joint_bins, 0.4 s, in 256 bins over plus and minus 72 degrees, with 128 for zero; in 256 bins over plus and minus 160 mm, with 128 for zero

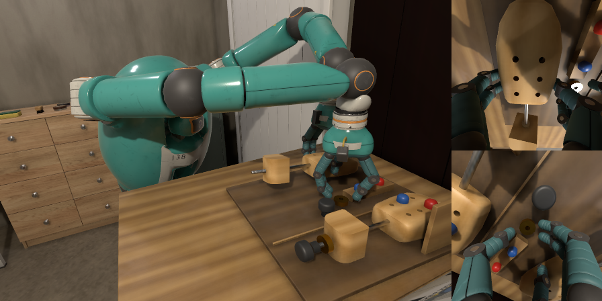R joints 122 21 -80 43 -83 89 32, 629 30 861, 0 0 -100, -96 -28 0, 38, tips 0 -28 145, 12 27 147, -12 27 147. L joints 143 54 -119 91 -53 64 21, 544 113 879, -5 -9 -99, 88 -47 0, 75, tips 0 47 145, 12 -46 146, -12 -43 147. Torso joints 369. Base. Camera 789 -464 1160, -66 65 -37, 72 69 -8

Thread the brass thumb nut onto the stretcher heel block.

126 128 127 128 127 126 128 77 128 128 128 128 128 128 128 128 128 128 128 128 128 128 128 128 122 128 128 128 128 128 128 128 128 128 128 128 128 128
